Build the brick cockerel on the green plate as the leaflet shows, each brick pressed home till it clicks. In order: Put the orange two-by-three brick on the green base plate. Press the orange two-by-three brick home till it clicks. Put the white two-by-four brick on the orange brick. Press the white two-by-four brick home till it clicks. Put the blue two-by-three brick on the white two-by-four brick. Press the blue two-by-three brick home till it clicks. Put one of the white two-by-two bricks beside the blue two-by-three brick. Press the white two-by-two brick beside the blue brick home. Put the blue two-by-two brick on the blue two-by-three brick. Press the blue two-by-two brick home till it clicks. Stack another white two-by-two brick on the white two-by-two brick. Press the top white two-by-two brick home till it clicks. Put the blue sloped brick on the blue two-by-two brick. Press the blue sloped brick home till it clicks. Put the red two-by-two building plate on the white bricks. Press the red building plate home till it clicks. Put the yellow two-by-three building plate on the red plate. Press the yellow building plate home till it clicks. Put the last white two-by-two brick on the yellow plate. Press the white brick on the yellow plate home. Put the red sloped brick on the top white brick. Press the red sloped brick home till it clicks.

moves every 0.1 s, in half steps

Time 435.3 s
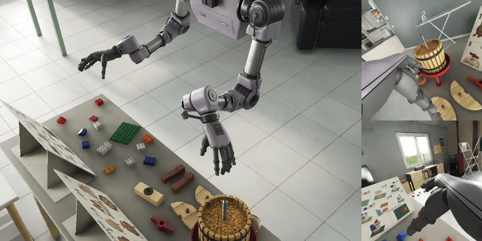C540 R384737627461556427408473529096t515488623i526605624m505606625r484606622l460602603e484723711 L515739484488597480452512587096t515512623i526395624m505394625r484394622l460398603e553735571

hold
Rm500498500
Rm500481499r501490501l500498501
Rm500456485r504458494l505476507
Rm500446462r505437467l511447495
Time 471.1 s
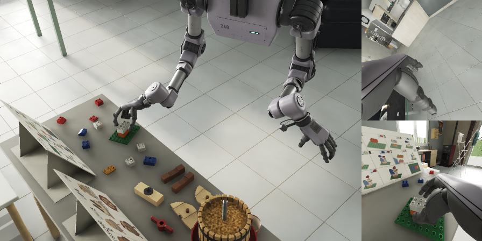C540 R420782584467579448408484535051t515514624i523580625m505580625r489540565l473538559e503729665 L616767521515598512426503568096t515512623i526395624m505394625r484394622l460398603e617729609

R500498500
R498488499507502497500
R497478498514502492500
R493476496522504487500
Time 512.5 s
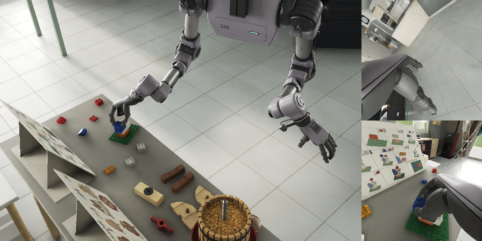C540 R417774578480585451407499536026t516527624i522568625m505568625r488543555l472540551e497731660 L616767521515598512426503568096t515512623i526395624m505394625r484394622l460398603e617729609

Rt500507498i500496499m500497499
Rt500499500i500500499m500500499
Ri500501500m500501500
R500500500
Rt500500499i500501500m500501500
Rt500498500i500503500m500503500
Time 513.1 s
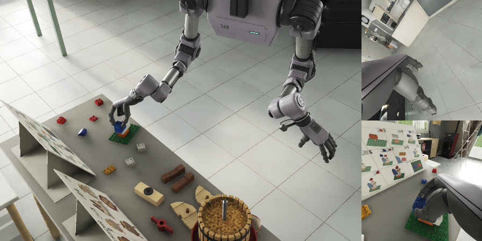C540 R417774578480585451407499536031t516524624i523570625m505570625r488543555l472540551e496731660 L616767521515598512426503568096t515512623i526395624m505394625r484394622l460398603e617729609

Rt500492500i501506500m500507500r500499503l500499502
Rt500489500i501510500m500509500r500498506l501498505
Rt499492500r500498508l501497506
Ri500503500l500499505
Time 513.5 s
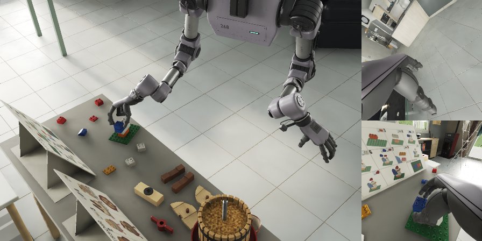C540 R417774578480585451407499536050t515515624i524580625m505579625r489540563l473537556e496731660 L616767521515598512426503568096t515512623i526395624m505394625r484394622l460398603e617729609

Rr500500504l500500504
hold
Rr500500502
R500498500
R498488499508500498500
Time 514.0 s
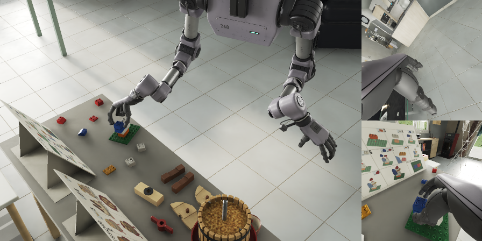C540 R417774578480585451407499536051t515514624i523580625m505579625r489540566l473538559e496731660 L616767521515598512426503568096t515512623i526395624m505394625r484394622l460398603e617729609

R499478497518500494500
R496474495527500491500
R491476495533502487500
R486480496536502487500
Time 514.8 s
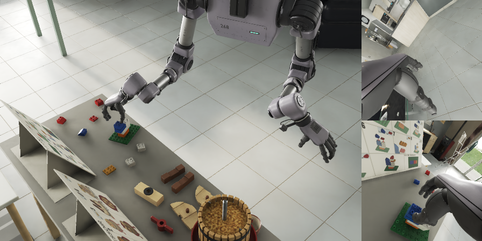C540 R413768579495600493407498537051t515514624i523580625m505579625r489540566l473538559e486735638 L616767521515598512426503568096t515512623i526395624m505394625r484394622l460398603e617729609

R478502501533502487500
R483506501527500491500
R487510502520500494500
R495514504
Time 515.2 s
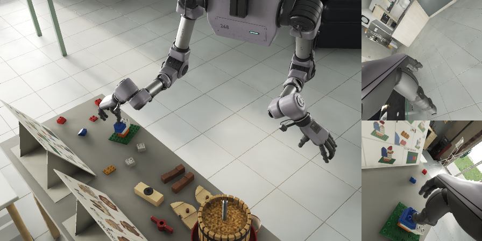C540 R409769580502599513407497537051t515514624i523580625m505579625r489540566l473538559e481734628 L616767521515598512426503568096t515512623i526395624m505394625r484394622l460398603e617729609

R500516504
R506518506502500501500
R508522507503500502500t500500501
R510528511
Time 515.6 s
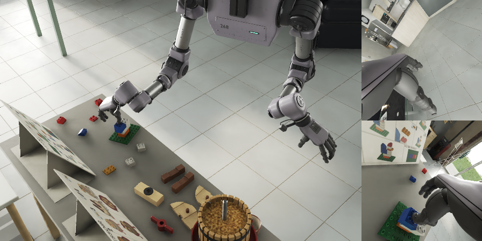C540 R409771580502599515407496537050t515514624i523580625m505579625r489540566l473538559e482734628 L615767521515598512426503568096t515512623i526395624m505394625r484394622l460398603e617729609

R513534513503500502500
R516538517t501500501
R517540518506500501500
R517542518
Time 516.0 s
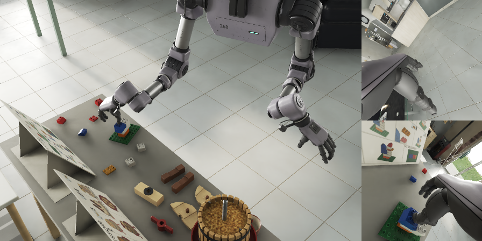C540 R409771580502599514407496537050t514514624i523580625m505579625r489540566l473538559e483734629 L615767521515598512426503568096t515512623i526395624m505394625r484394622l460398603e617728609

Rt501500502
hold
Rt502499502
hold
hold
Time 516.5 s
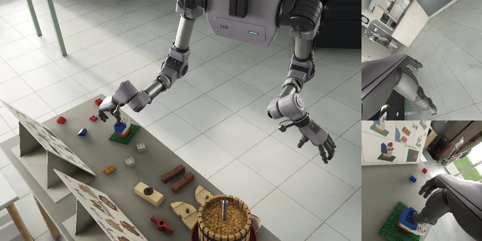C540 R409771580503599514407497537050t515515624i523580625m505579625r489540566l473538559e482734629 L615767521515598512426503568096t515512623i526395624m505394625r484394622l460398603e617729609

R513528513505500503500t501499500
R510512506503500502500t501505500i500497500m500498500r500500499
R503494502t500511499i500494500m500495500r500500497l500500498
R498478496502500504500t500515498i499492500m500492499
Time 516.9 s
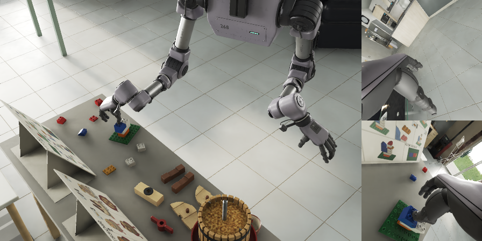C540 R410770581504599514407498538042t516520624i523577625m505577625r489540565l473538559e482734628 L616767521515598512426503568096t515512623i526395624m505394625r484394622l460398603e617729609

R501466491500498504500t499496500i500501500m500501500r500500501l500500501
R512468488495496504500
R534484486488488504500m500504501
R548496482482480506500
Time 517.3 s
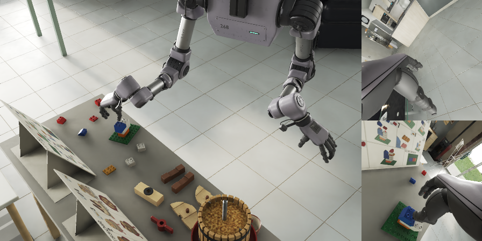C540 R413764578501599510406497534045t515517624i523577625m505578625r489540566l473538559e484735629 L616767521515598512426503568096t515512623i526395624m505394625r484394622l460398603e617729609

R553502483477476507500
R548506482474474505500
R544508485472472504500
R543508484472472504500
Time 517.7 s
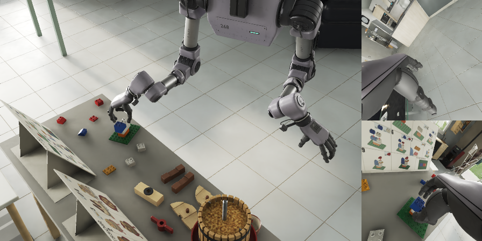C540 R423765574496600492401498516047t515516624i523578625m505578625r489540566l473538560e497736638 L616767521515598512426503568096t515512623i526395624m505394625r484394622l460398603e617729609

R542510485471474501500
R540512484472474500500
R537516485473474498500
R536524487472472497500
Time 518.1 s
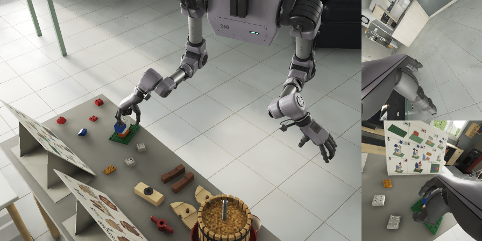C540 R432768569500596472400499497047t515516624i523578625m505578625r489540566l473538560e505735649 L616767521515598512426503568096t515512623i526395624m505394625r484394622l460398603e617729609

R532532489473472495500
R530538490473474495500
R521542492475478494500
R513542494480480495500
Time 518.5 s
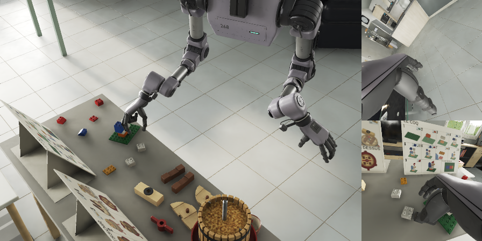C540 R438775567509589456402499479047t515516624i523578625m505578625r489540566l473538560e506731660 L616767521515598512426503568096t515512623i526395624m505394625r484394622l460398603e617729609

R505536499486484496500
R500526500490490497500
R500516500495496497500
R500510500
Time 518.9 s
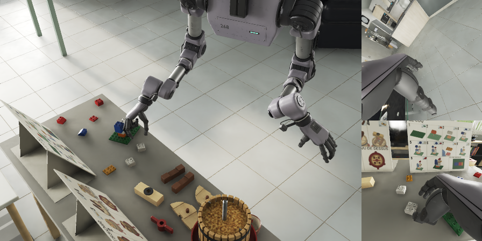C540 R439780566515585450404500471047t515516624i523578625m505578625r489540566l473538560e503730663 L616767521515598512426503568096t515512623i526395624m505394625r484394622l460398603e617729609

hold
hold
hold
R505512489500498500500
R508524475
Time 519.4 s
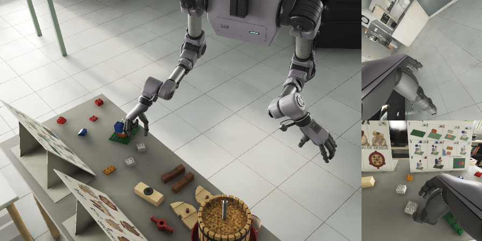C540 R439781565516585450405500470047t515516624i523578625m505578625r489540566l473538560e504730662 L616767521515598512426503568096t515512623i526395624m505394625r484394622l460398603e617729609

R512534468
R510536471
R506534483498500499500
R502524492
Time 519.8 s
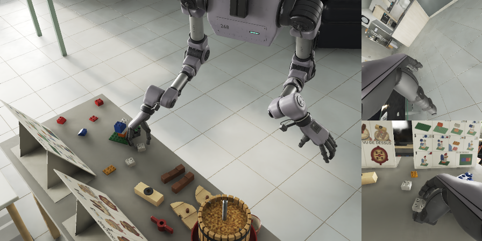C540 R442789560516585449405500470047t515516624i523578625m505578625r489540566l473538560e507733655 L616767521515598512426503568096t515512623i526395624m505394625r484394622l460398603e617729609

R501514498
hold
hold
Rt500502500i500499500m500498500
Rt500506500i500495500m500495500
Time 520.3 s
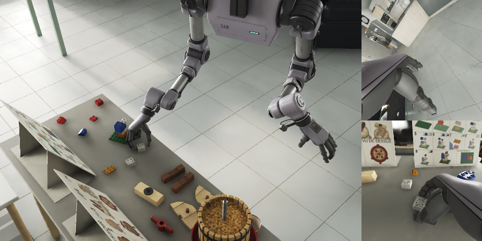C540 R442790559516585449405500470045t515517624i523577625m505577625r489540566l473538560e507733654 L616767521515598512426503568096t515512623i526395624m505394625r484394622l460398603e617729609

Rt500509500i499492500m500492500
Rt500510500i499490500m500490500
Rt500502500i500499500m500498500
Rt501514497i500494499m500493498r500500498l500500498
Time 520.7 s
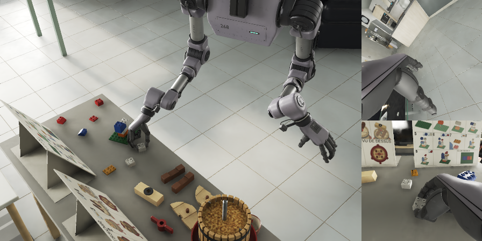C540 R442790559516584449405500470030t515524624i523570625m505569625r489540566l473538560e507733654 L616767521515598512426503568096t515512623i526395624m505394625r484394622l460398603e617729609

Rt503525492i499489497m500489496r500500497
Rt502525492i499487497m500488496r500500497l500500497
R499498502t502525492i499486496m500486495r500500497
R499484502r500500497l500500498
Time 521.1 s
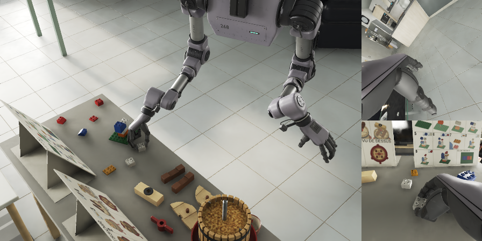C540 R442790560516585449405500470026t515527624i522568625m505568625r489540562l473538556e507733654 L616767521515598512426503568096t515512623i526395624m505394625r484394622l460398603e617729609

R501466503500504500500t503524492r500500497l500500498
R502446513500512500500t503523492i499488497m500488496r500501497l500500498
R505436526500522500500t503522493r500501497l500500498
R507444546500530500500t503523493l500501498
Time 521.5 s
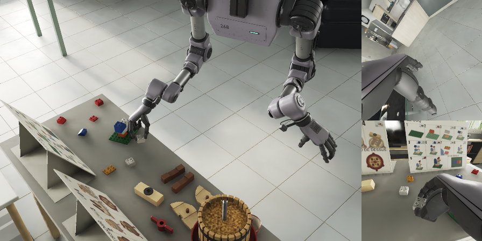C540 R442778563510585448402500481026t515527624i522568625m505568625r488541558l473538554e510732658 L616767521515598512426503568096t515512623i526395624m505394625r484394622l460398603e617729609

R508458561500534500500t503525491i499486496m500486495r500501498l500501498
R499470567500534500500t503528490i499485496l500501498
R486476566500536500500r500501499
R469482559500536500500l500501499
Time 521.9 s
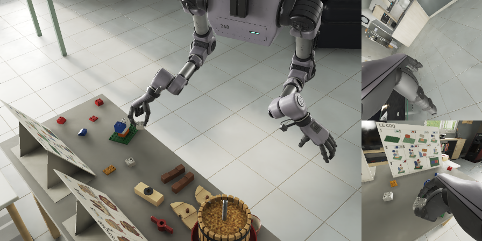C540 R440772577497585447400500507026t515527624i522568625m505568625r488542556l472539552e515728666 L616767521515598512426503568096t515512623i526395624m505394625r484394622l460398603e617729609

R457484549500534500500t503527491i499486496
R445484541500534500500t503526491i499487496
R438484537502534501500t503525491m500487495
R439490531502528501500t503524492i499488497m500488496
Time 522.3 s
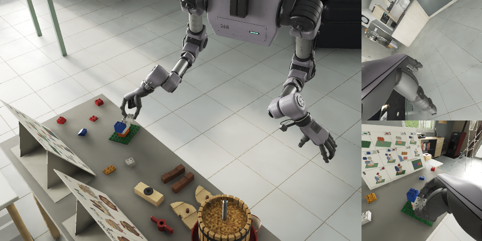C540 R428769586484585449405500530026t515527624i522568625m505568625r488543556l472540551e505726672 L616767521515598512426503568096t515512623i526395624m505394625r484394622l460398603e617729609

R447498526500522500500t503523492
R464508518500512500500t503520494i499490497m500490496
R486516508t502515496i499492498m500492497
R497516501
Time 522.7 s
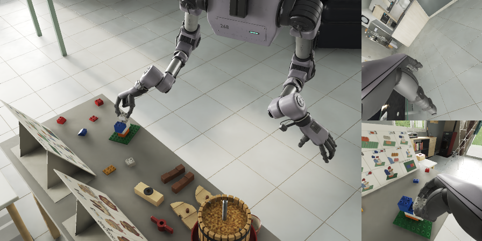C540 R422771589480585450407500537027t515527624i522568625m505568625r488543556l472540551e497725673 L616767521515598512426503568096t515512623i526395624m505394625r484394622l460398603e617729609

R500510500
Rt502516495
Rt502518495i499491498m500491497
hold
Rt502519494i499490497m500490496
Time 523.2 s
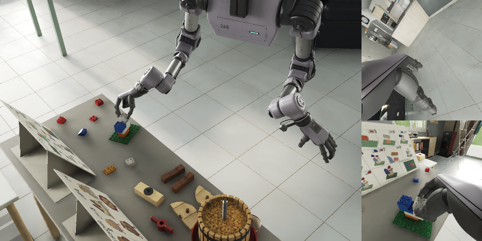C540 R421772589480585450407500537027t515527624i522568625m505568625r488543556l472540551e497725673 L616767521515598512426503568096t515512623i526395624m505394625r484394622l460398603e617729609

hold
hold
R503504499501502503500t502520494
R505508499t502521494
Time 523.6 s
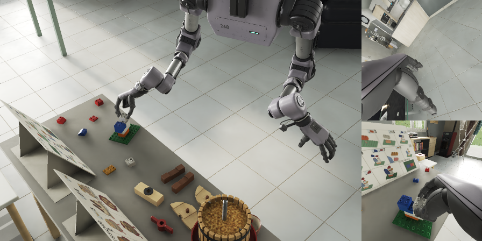C540 R421772589480585451407500538026t515527624i522568625m505568625r488543556l472540551e498725673 L616767521515598512426503568096t515512623i526395624m505394625r484394622l460398603e617729609

R505506499501500503500t502522493i499490497
R500504500
hold
hold
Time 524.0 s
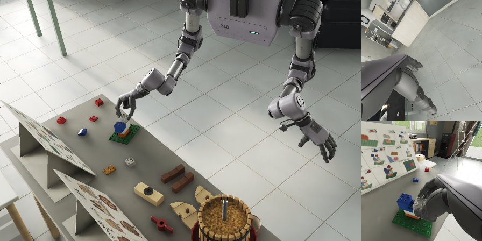C540 R422773589479585451407498538026t515527624i522568625m505568625r488543556l472540551e499726672 L616767521515598512426503568096t515512623i526395624m505394625r484394622l460398603e617729609

hold
hold
Ri499489497m500489496
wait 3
R498500499499500497500
R497500501
hold
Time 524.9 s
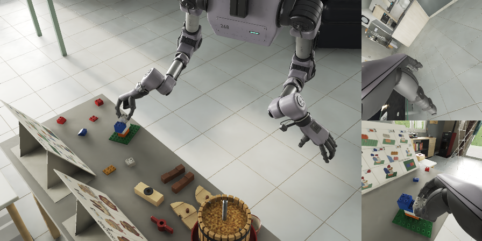C540 R422773589480585451407500538026t515527624i522568625m505568625r488543556l472540551e498725672 L616767521515598512426503568096t515512623i526395624m505394625r484394622l460398603e617729609

R499502502
hold
R498502499
R498502499
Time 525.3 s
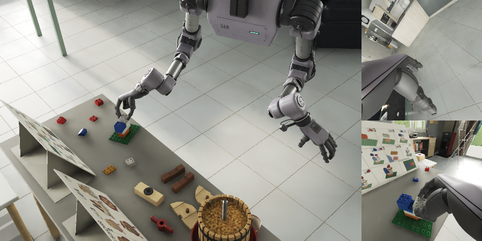C540 R421773589480585451407500538026t515527624i522568625m505568625r488543556l472540551e498725672 L616767521515598512426503568096t515512623i526395624m505394625r484394622l460398603e617729609

R500504500
R502506501
hold
Rt502523492i499488497
Rt502526491i499487497m500487496
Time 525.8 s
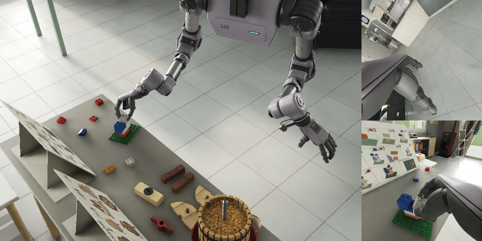C540 R421774589479584451407499538026t515527624i522568625m505568625r488543556l472540551e498725672 L616767521515598512426503568096t515512623i526395624m505394625r484394622l460398603e617729609

Rt503529489i499485496m500486495
Rt503530488i499484495m500485494
Rt503529489
Rt503528490i499485496
R502500501
R500498500t502520493i499489497m500490496
R500498500t500507498i500496499m500496499
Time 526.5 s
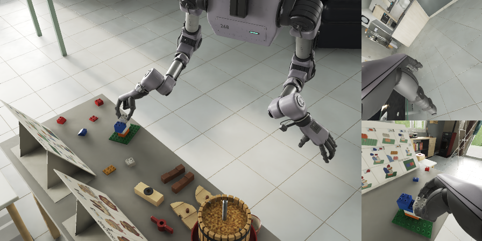C540 R422774589480585451407500538026t515527624i522568625m505568625r488543556l472540551e498725672 L616767521515598512426503568096t515512623i526395624m505394625r484394622l460398603e617729609

Rt500499500i500501500m500501500
hold
Ri500501500m500501500
Rt501500500i500501500
Rt500498500i500503500m500503500
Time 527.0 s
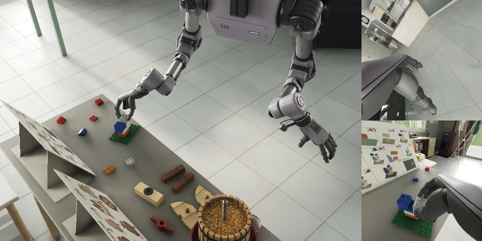C540 R421773589480585451407500538031t515525624i523571625m505570625r488543556l472540551e498725672 L616767521515598512426503568096t515512623i526395624m505394625r484394622l460398603e617729609

Rt500492500i501506500m500507500r500499503l500499502
Rt500489500i501509500m500509500r500498506l500499504
Rr500498506l500499504
Rt500496500i500503500r500499505l500499505
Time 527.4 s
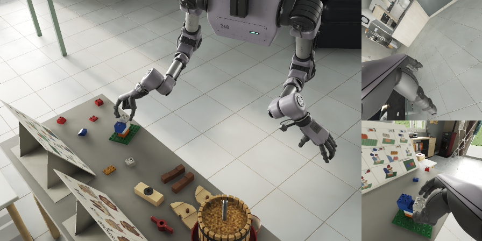C540 R421773589480585451407500538050t515514624i523579625m505579625r489540562l473539555e498725672 L616767521515598512426503568096t515512623i526395624m505394625r484394622l460398603e617729609

Rr500500504l500499504
Rr500500503l500499503
hold
R500496500l500500501
R498484499505500499500
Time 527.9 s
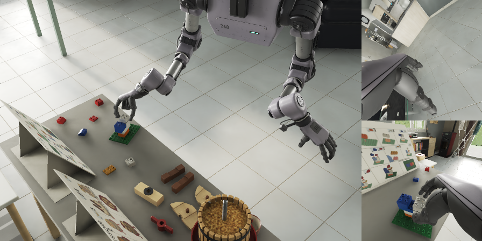C540 R421773589480585451407500538051t515514624i523579625m505580625r489540566l473538559e498725672 L616767521515598512426503568096t515512623i526395624m505394625r484394622l460398603e617729609

R496472500515500495500
R487470502526502492500
R479476504531502491500
R474486505532502489500
